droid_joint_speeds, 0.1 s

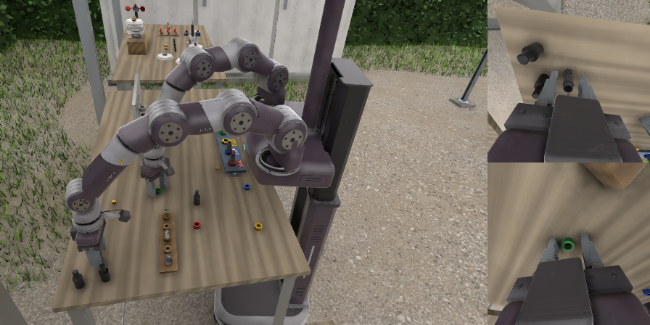R joints -31 55 26 69 0 30 66, 451 47 14, 0 0 -100, -57 -82 0, 46. L joints 19 65 15 55 0 44 -13, 556 360 39, 1 0 -100, 11 -99 0, 42. Torso joints 812. Base. Camera 222 952 815, -6 -80 -59, -100 2 8

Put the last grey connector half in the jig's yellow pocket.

[0.00, 0.00, 0.00, 0.00, 0.00, 0.01, 0.01, 0.93, -0.01, 0.01, 0.00, -0.01, 0.00, 0.01, 0.00, 0.98, 0.000, 0.000, 0.000, 0.00]
